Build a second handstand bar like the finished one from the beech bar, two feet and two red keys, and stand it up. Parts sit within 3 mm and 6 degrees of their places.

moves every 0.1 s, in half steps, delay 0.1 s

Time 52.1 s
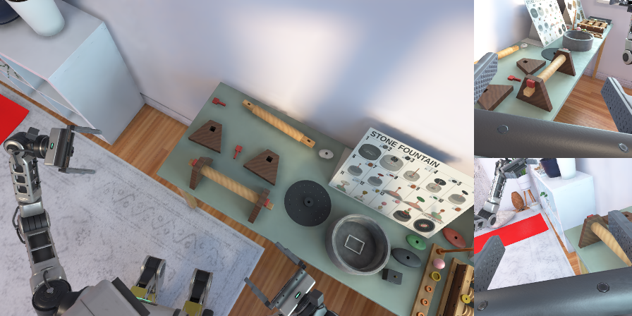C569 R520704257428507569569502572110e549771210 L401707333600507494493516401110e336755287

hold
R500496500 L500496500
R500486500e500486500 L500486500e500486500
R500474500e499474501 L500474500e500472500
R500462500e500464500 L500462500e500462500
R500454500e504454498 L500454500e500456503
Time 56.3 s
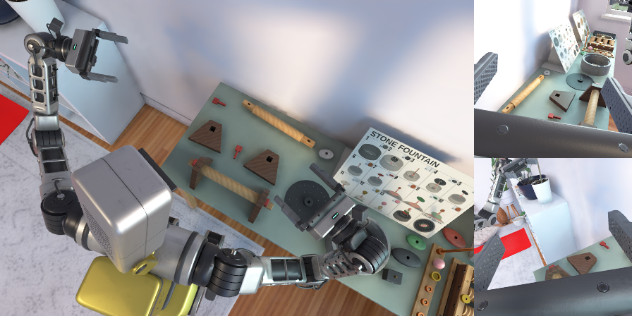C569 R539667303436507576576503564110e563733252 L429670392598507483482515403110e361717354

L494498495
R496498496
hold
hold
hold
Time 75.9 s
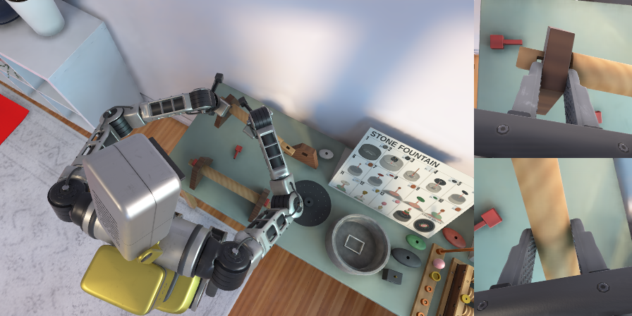C569 R523754381502594535560471574037e545732300 L495748399534584542577500437023e408719363

R497498503501500501500 L504498496499500499500
hold
hold
R499500501501500501527 L503498497
R500500500 L500498500500500497500
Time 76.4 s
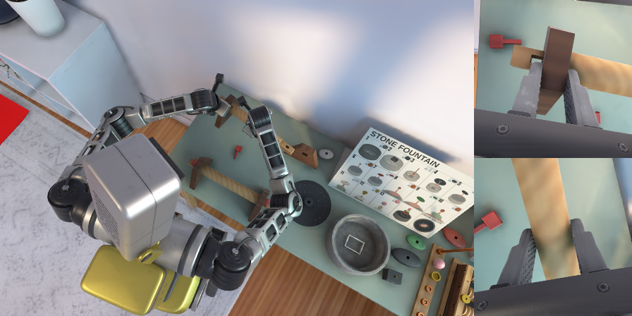C569 R523754381502594535560471574037e545732300 L495748399534584543578500437023e408719363

R501500499500500500500 L499498501500498497500
R500498497 L499496501497498494500
R500492494 L500496500497500494500
R500480492e511486500 L500496500497500494500
R502460486e521472501
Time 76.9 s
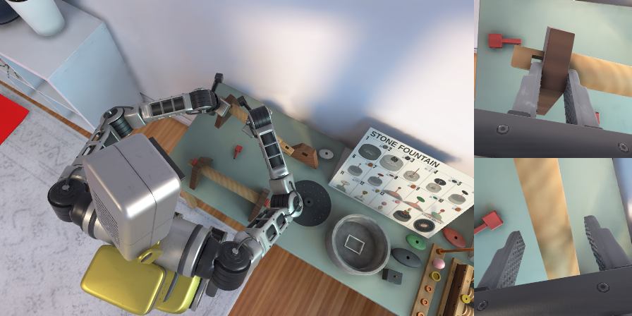C569 R523752380502594535560471574064e546730300 L495748400535584542578498438024e407719363

R505448477497498500500e528460499 L500498500498500496500
R523452470490494502500e534456493 L499498499
R544462468486492503497e536456488
R566484468482490508500e542454479
R584500469476488511500e540458472
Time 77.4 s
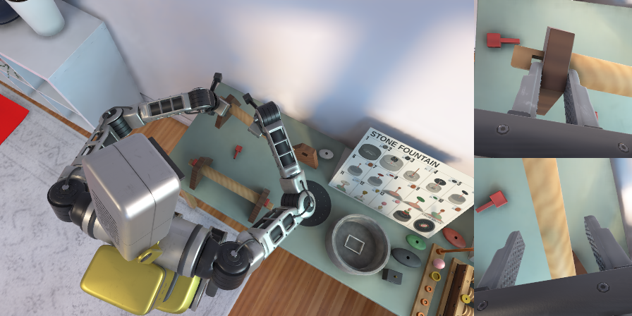C569 R530741373499596528557478579061e556719297 L495748399536584541578497438024e407719363

R595506469479488513500
R595506469484488517495
R594506468489490520500
R592508466494494521500
R592508466499496524500
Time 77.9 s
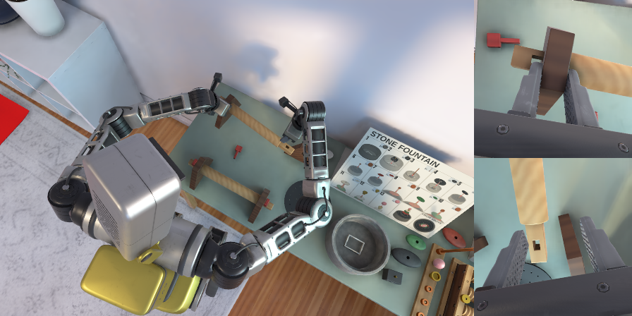C569 R556743365481597512550499587056e563713290 L495748400536584541578497438024e407719363

R589508463505496527500
R587510463514498526500
R580514465519500526500
R559522473519502521500
R536528485517504514500
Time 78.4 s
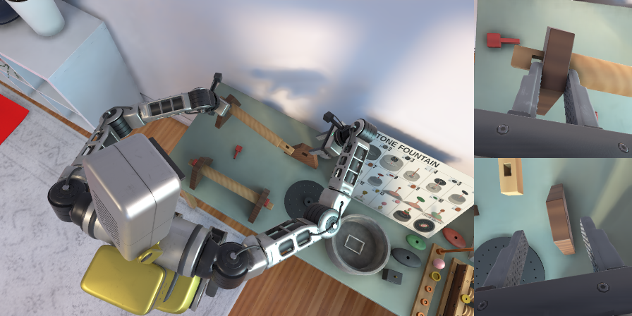C569 R580746355456587521548503588056e566712283 L495748399536584541578497438024e407719363

R514526494510502507500
R499520501503500503500
R493510504
hold
hold
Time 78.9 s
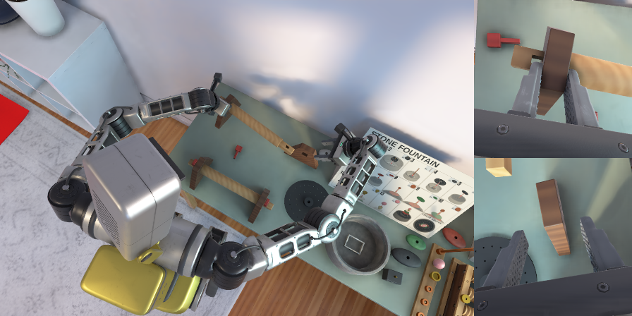C569 R582751354452584527549500587056e566714282 L495748400536584541578497438024e407719363

hold
R497504500
R496512502
R490522505
R482528508
R479532511
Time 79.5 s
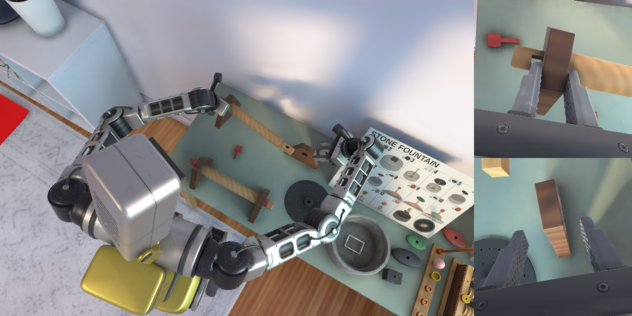C569 R580755355452584526549500587056e566716281 L495748400536584541578497438024e407719363

R482532510
R487524507
R490516505
R494508503
hold
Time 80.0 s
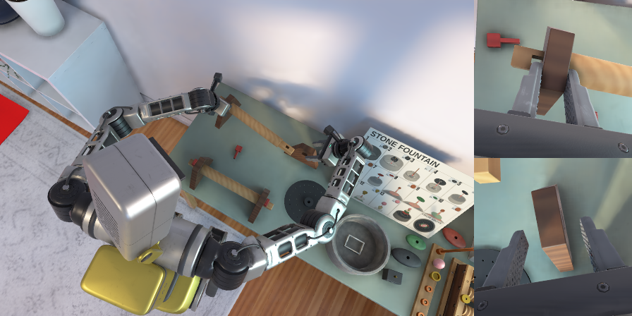C569 R576761357452584527549500587056e564719282 L495748399536584541578497438024e407719363

hold
R500498500500500500460
R500498500500500500460
R499500499500500500460
R499500499501500499490
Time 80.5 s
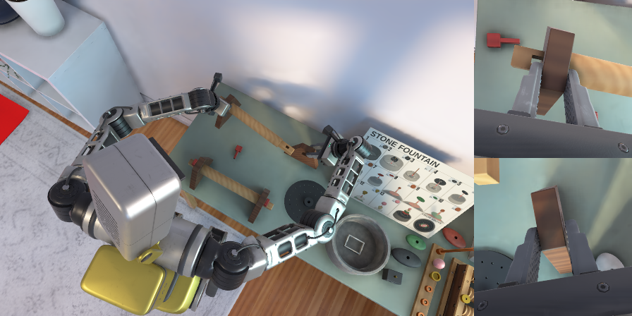C569 R576761357452584527549500587023e564719282 L495748400536584541578497438024e407719363

R500500500500500500490
R500500500500500500490
hold
hold
hold
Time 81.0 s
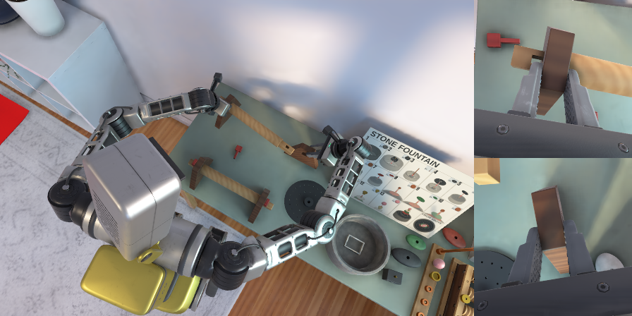C569 R576761357452584527549499587023e565719281 L495748400536584541578497438024e407719363

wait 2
R500490500 L496500504
R499478499499504499500 L489504509
R494460500497512497500 L478510515497502497500
R489450500494520497500 L469514521
R482450502491532495500e509500476 L467516524
R477456501490542493500 L468516522498500496500
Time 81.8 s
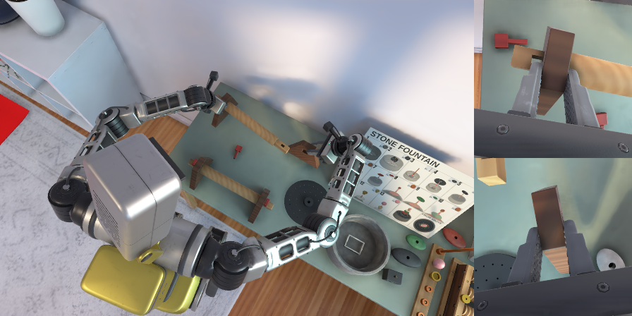C569 R574753358458586529559502581023e567718277 L490751404537584540578496437024e401721363

R473466499489548495500 L476512516
R473474499489552495500 L485506510
R474480498491554495500 L493500504
R474484498494554495500
R474488498497554494500
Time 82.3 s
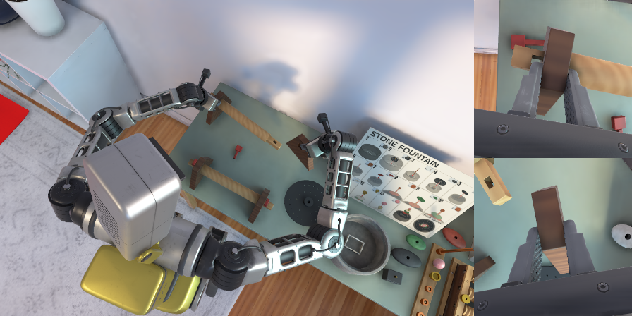C569 R567745357480591536590502544023e569718270 L485754407538584539578495437024e397722363

R476492496498554496500
R476498494503554497500
R476504494504554496500
R474510492506554497500
R474514492507554498500
